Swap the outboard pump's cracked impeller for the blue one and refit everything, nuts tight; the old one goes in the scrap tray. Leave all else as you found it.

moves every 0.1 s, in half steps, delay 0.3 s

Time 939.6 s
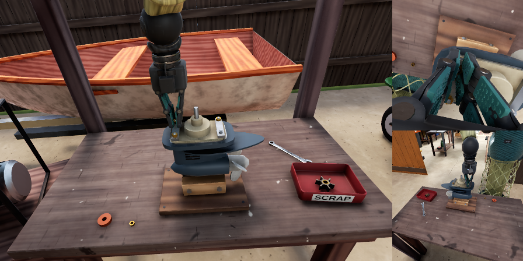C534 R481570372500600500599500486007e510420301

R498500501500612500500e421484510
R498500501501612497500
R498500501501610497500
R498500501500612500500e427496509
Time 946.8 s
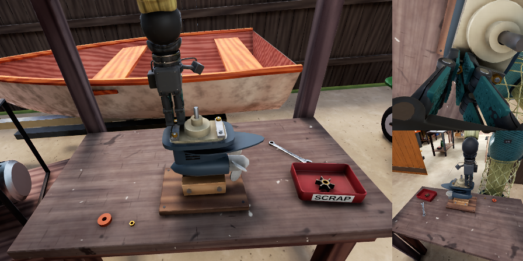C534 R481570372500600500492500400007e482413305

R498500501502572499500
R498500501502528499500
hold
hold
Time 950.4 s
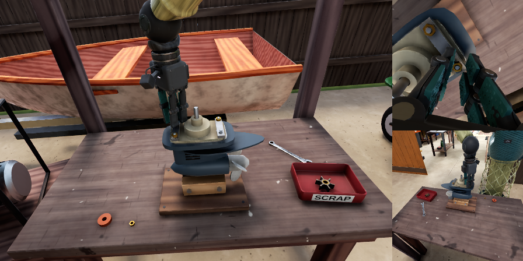C534 R481569372500600501429500571018e545445296

hold
hold
R500500500500506500500
R500500500500528500500
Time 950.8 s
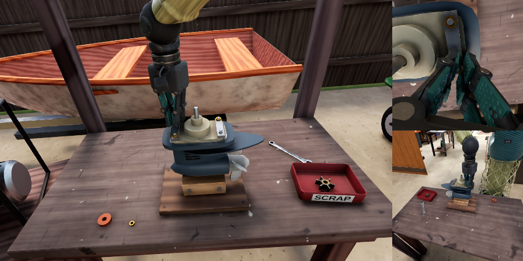C534 R481570372500600500408500539008e549449296

R500500500500554500500e490488503
R498500501500580500500
R498500501500596500500e477470504
R498500501500604500500
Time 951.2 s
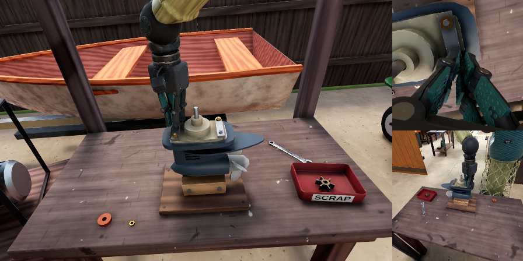C534 R481570372500600500414500552007e548448296

R498502501500606500500e467466507
R500502500500608500500
R500502500500610500500e459462509
R500502500500610500500
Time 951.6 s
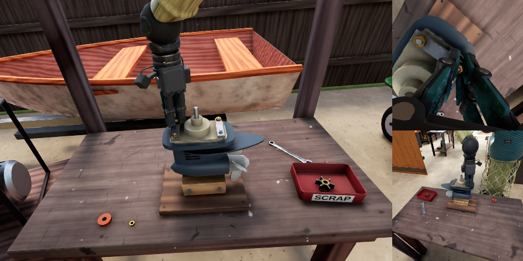C534 R481570372500600500470500595007e543443296

R498502501499610498500e449458510
R498502501499612498500
R498500501500612500500e438458512
R500502500502610499500
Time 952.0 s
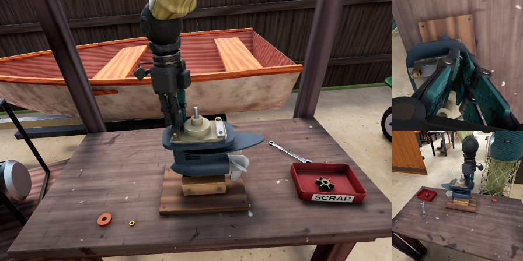C534 R481570372500600500550500587007e535434298

R500502500500610500500e427460513
R500502500500610500500e426464511
R498502501499610498500
R498502501501612497500e416468514
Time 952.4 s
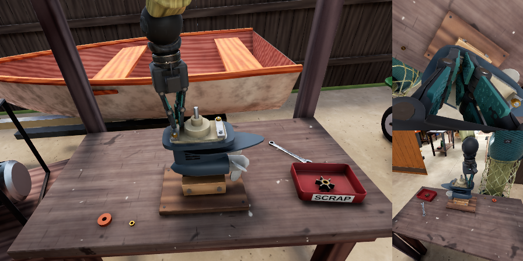C534 R481570372500600500598500521007e521425300

R498502501501612497500
R500502500500610500500
R500502500500610500500
R500502500501612497500
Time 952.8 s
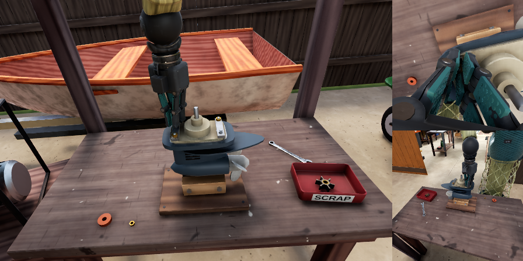C534 R481570372500600500581500441007e505418302

R498502501501610497500e417488512
R498502501500610500500
R500500500500610500500
R500500500500610500500
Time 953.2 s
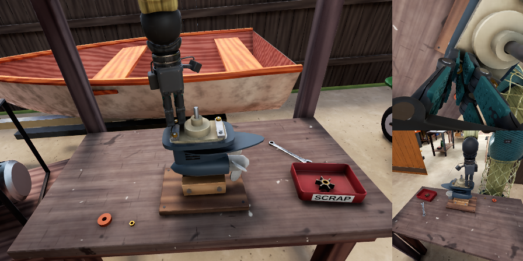C534 R481570372500600500511500401007e487413304

R498500501499606498500
R498500501501570497500
hold
R501500502500504500500
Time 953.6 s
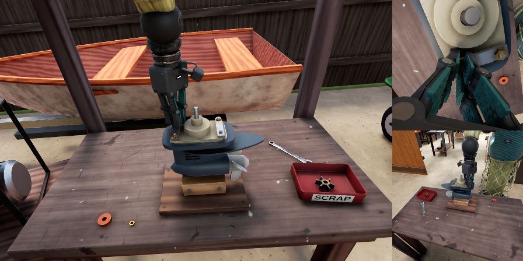C534 R481570372499600500434500425007e471412306

hold
R500500500500498500511
hold
hold
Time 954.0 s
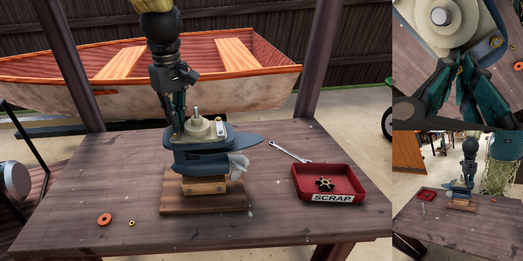C534 R481570372500600500419500441007e464413306

R500502500
R500502500500494500500
R498498501500462500500e531496494
R498492501500424500500
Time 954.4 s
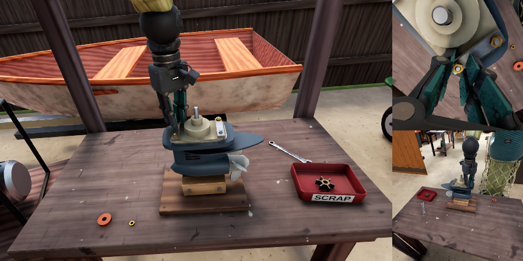C534 R481569372500600500420500440018e464413306

R500488500500404500500
R497490499500400500500e570494486
R496494500500400500500e576500488
R498498501500400500500
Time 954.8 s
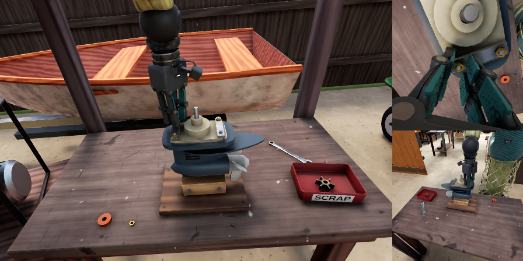C534 R481568372500600500448500415018e470412305

R503502501500400500500
R502504499500400500500e577516494
R501508497500400500500
R502510499500404500500
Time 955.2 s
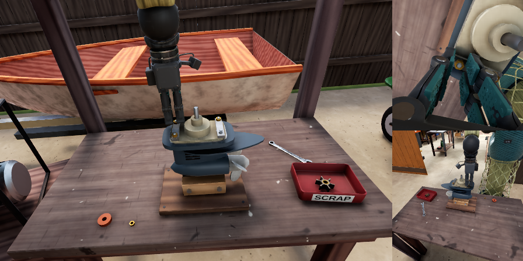C534 R480567372500600500521500402018e485412303

R500508500500418500500
R500504500500440500500e550520495
R499502498500466500500
hold
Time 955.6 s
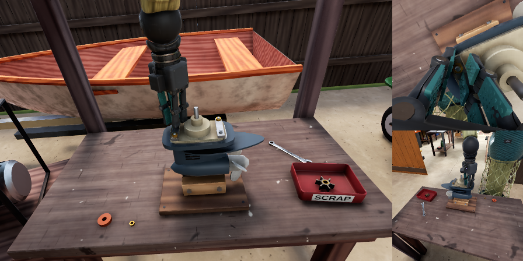C534 R481569372500600501581500442018e500416302

R500502500
hold
R500502500500502500481
hold
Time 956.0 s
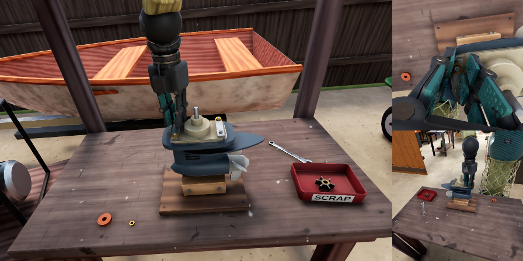C534 R481569372500600501592500461018e507418302

hold
hold
R501500502500502500500
R501500502500522500500
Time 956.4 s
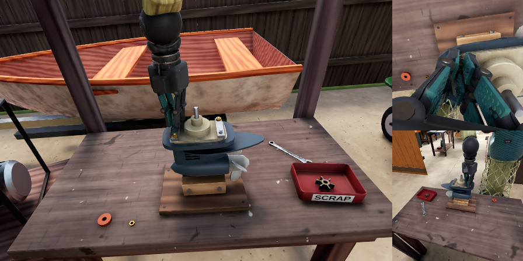C534 R481570372500600500592500461008e507418302

R500500500500546500500
R500502500500574500500
R498502501500598500500e428480510
R500502500502608499500
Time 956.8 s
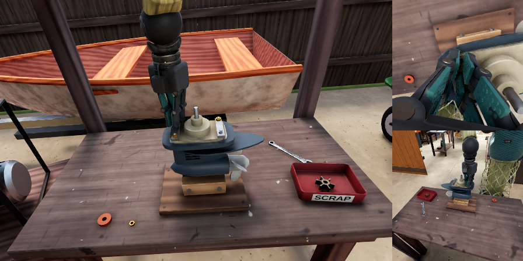C534 R481570372500600500587500450007e506418302

R500502500501608497500e419486511
R500502500499610498500
R500502500500610500500
R500502500500608500500
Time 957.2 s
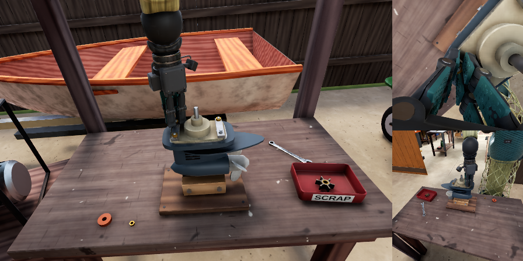C534 R481570372500600500533500406007e493414303

R500502500500608500500
R500502500501610497500e419502511
R500502500501608497500
R500502500500608500500
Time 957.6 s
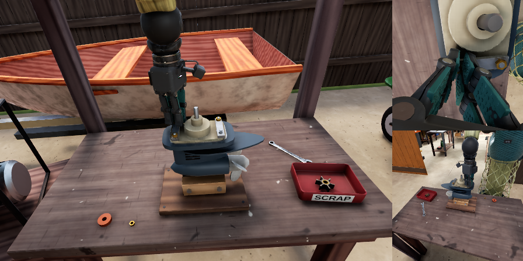C534 R481570372499600500454500411007e476412305

R500502500500608500500
R498500501499604498500
R498500501499598498500e450512505
R498500501501570497500e489504501
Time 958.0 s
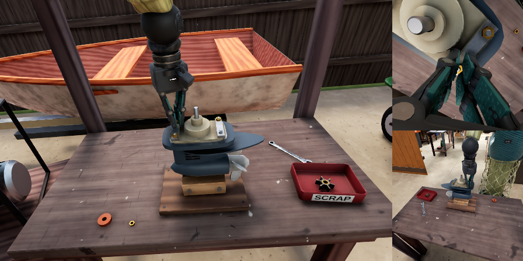C534 R481570372499600500404499473007e460413307

R501500502502532499500
hold
hold
R498500501500498500500
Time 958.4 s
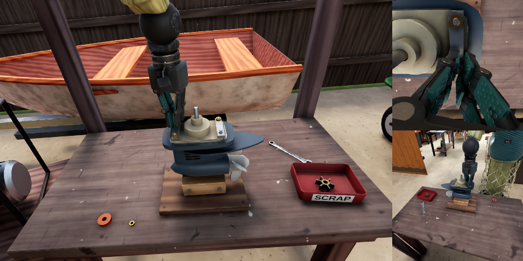C534 R481570372501600500405501532007e450415307

R498500501500496500511
hold
hold
hold
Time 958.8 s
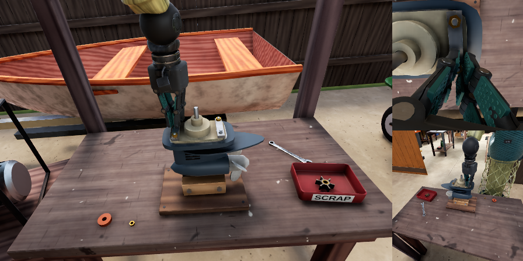C534 R481570372500600500405500532007e450415307

hold
hold
R500478500
R499456498500494500525
R485444485500470500500
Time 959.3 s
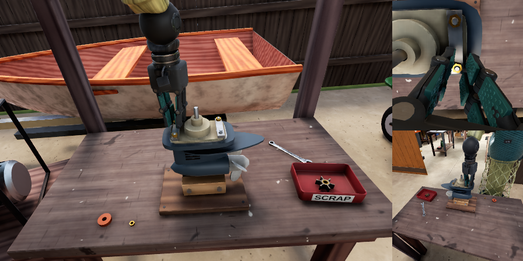C534 R481569372500600500405500531019e450415307

R469450469500442500500
R455468456500420500500
R442486445498406501500e540458457
R441502443498400501500e548468467
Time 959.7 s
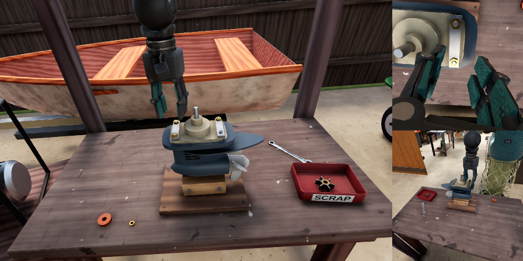C534 R479561370500600500401500516044e449410302

R443512447498398501500e547478478
R448520451498400501500
R452528456498400501500
R457536460500398500500
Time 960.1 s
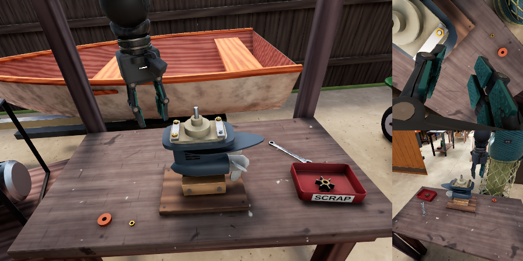C534 R467558358501600500415501447044e456401293

R462540464501400502500e543516520
R466544468498400501500e544524526
R471550473498400501500
R475554475498400501500
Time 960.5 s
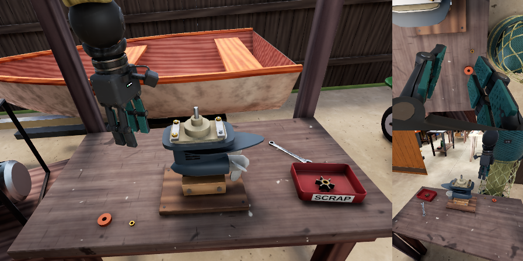C534 R457565349501600501476501403044e463400293

R476554477500400500500
R479558479500400500500e514542542
R481560483500400500500e516548546
R485562485500400500500e509550545
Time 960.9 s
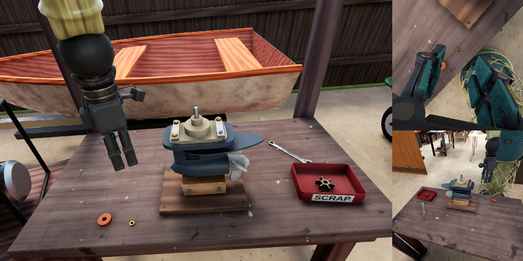C534 R451576343500600500550500413044e470407300

R488566486500400500500e502554545
R487568489500398500500e496558546
R491568491500400500500e490558544
R493574492500400500500
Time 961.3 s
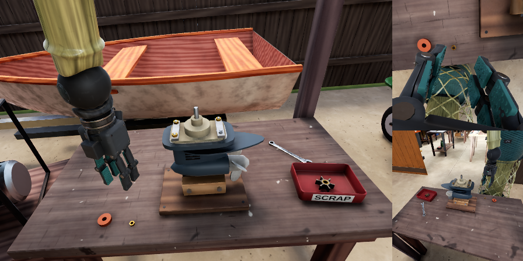C534 R447590339500600500596500473044e473417310

R494578494500400500500
R494584497500402500500e458570544
R495584496500408500500e447570541
R496568497500430500500e467560532
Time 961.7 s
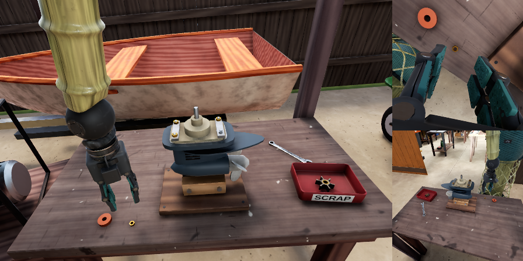C534 R446606337500600500588500547044e471430320

R497544499502456499500e500544521
R501522502502478499500e510524510
Re504506503
hold
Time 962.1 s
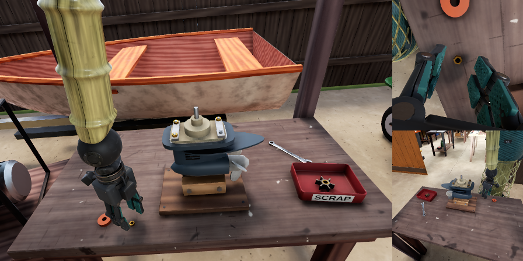C534 R445622336500600500546500589044e464445328

hold
R499518498500500500477e530522509
R502534499e557544516
R501530502e546538513
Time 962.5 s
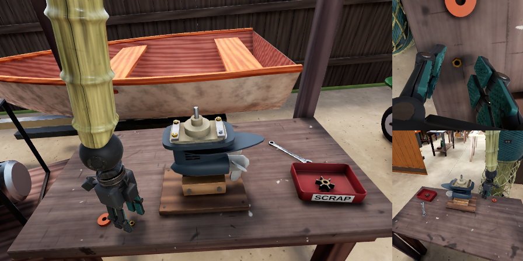C534 R445624337500600500540500591044e465448330

R499514503501498502500e519518505
hold
R499504498
R500504500
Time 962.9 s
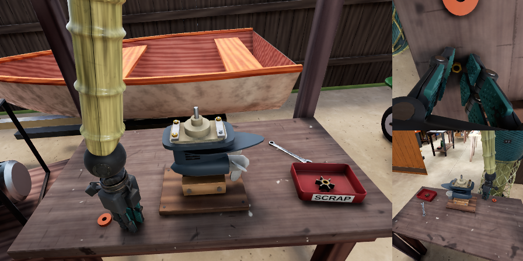C534 R445629337500600500540500592021e473455332

hold
R500504500500502500490
R500504500500502500490
R501504502500500500490
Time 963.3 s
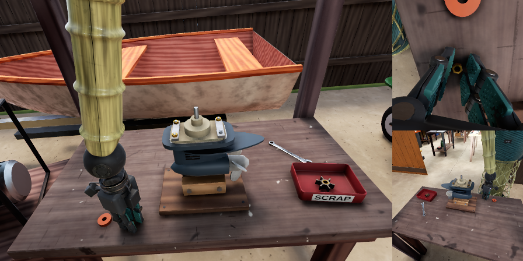C534 R445629336500600500539500592020e473455332

R500502500500500500490
R500502500
hold
hold
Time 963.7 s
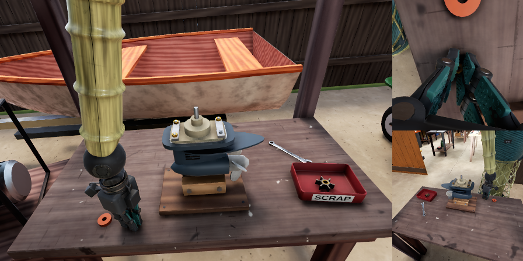C534 R445629336500600500540500592009e473455332

hold
R500492500
R500478500500498500500
R500450500500486500500
R503426501500474500500
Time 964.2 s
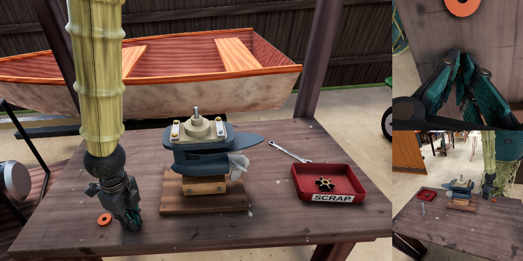C534 R445629336500600500540500592007e473455332

R504408500500462500500
R510402501500454500500e596432451
R515400503498448501500e632444445
R521398504498442501500e640452438
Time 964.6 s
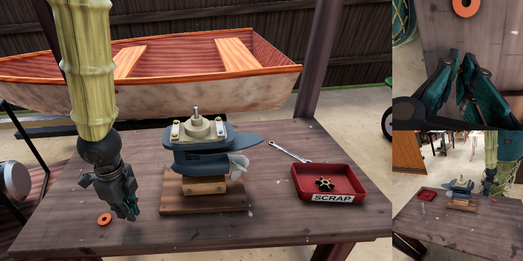C534 R445617337500600501527499596007e470445328

R524398507500438500500e636460431
R530400509499434498500e631470427
R541404512497432499500
R553410516498432501500
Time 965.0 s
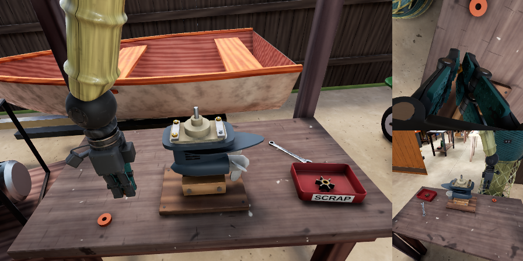C534 R449595338500600501486499599007e493430316

R562416521500430500500
R569424521500428500500
R579436523499430498500e608524426
R589448528499432498500
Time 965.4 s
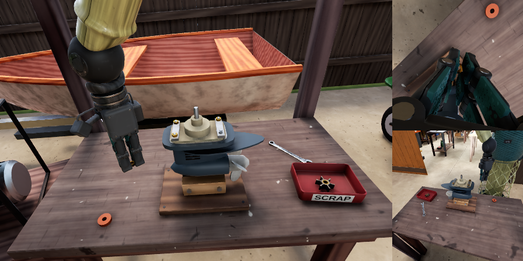C534 R458574341500600500439499579007e521425300

R594462530500434500500
R597472531500434500500
R599484530499438498500
R602494530501442497500e563546456
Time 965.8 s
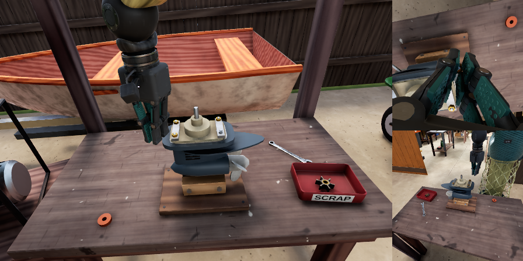C534 R476561346500600500408499538007e544429284

R600506531502448499500e555550463
R594518530502454499500e543548474
R566528520499466498500e526538490
R536534512501476497500
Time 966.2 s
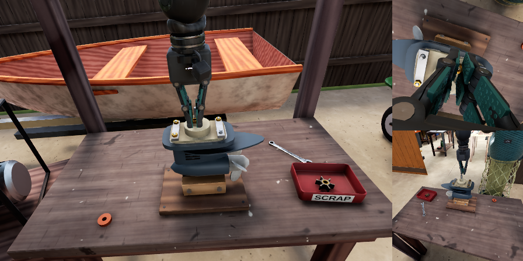C534 R497558353499600500400499494007e560438273

R512528505501488497500
R503516501
R500506500
hold
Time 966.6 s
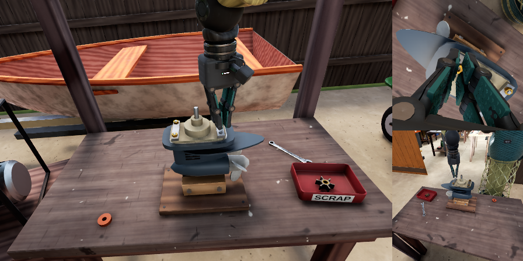C534 R510564357500600500404500471007e567446270

hold
hold
R496502500
R496506500
R497510499
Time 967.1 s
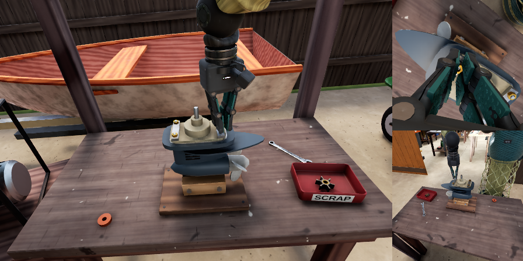C534 R510565357500600500404500471007e567447271

R498512501
R498514501
R498514501
hold
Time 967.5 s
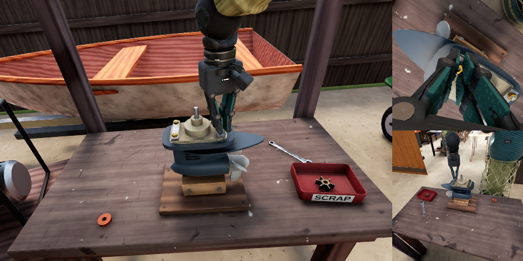C534 R510567357500600500404500471007e567448271

hold
R497504499501524502500
R497504499501550502500e497492499
R497504499500576500500
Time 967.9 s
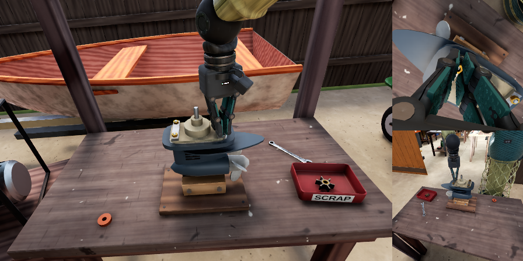C534 R510568357500600500404500471007e566448272

R497504499500594500500e483478510
R497504499500604500500
R497504499500608500500
R497504499500610500500e473468513
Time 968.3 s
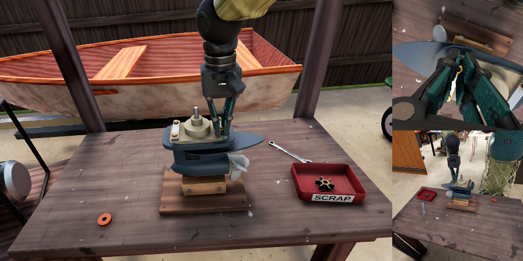C534 R510568357500600501400500504007e565446273

R497504499500610500500
R497504499501610502500
R497504499500610500500e458462519
R497504499500610500500
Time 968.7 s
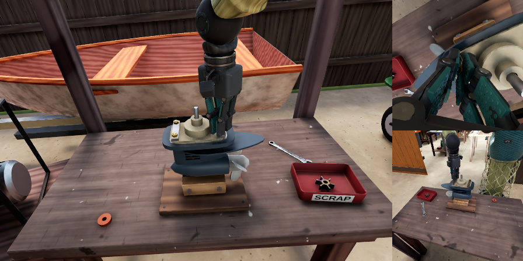C534 R510568357500600500433500574007e559439275

R497504499500610500500
R497504499498612501500e445458524
R497504499498610501500
R497504499500608500500
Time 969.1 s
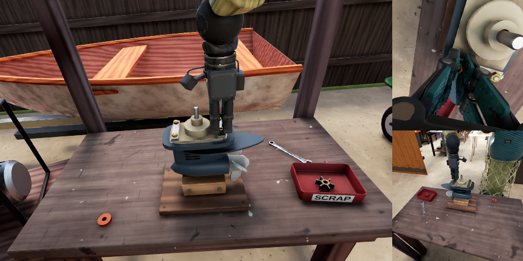C534 R510568357500600501508499600007e551430278

R497504499500610500500e430460527
R497504499500610500500
R497504499500608500500
R497504499498610501500
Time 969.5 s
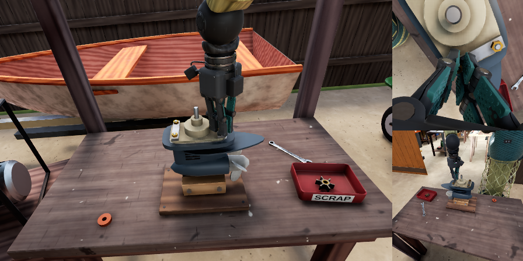C534 R510569357500600501578500562007e537421283

R497502499498610501500e424476528
R497502499500610500500
R497502499500610500500
R497502499500610500500e429488528
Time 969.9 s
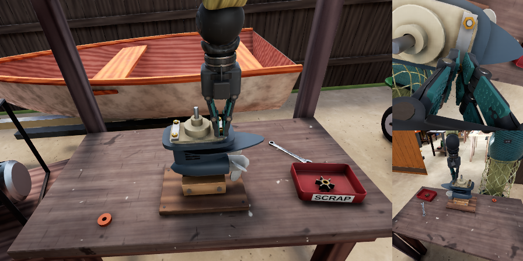C534 R510569357500600501599500485007e521413288

R497502499498610501500
R497502499498610501500
R497502499500610500500
R497502499500610500500
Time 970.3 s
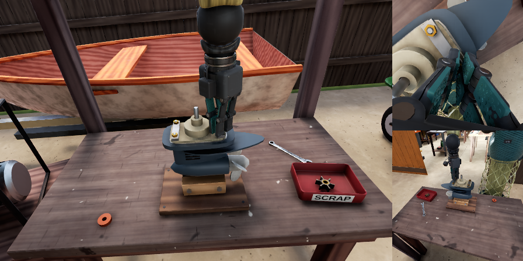C534 R510569357500600501557501418007e505409293

R497502499498608501500e431504524
R497502499498610501500
R497502499500604500500
R498502501500568500500
